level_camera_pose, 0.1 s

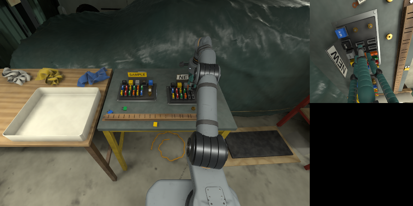R 241 659 731, 0 100 9, 48 8 -88, 34. Base. Head 0 49. Camera 755, 0 75 66, 100 0 0
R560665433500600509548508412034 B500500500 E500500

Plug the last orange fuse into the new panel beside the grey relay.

R560667434500600510549508413025
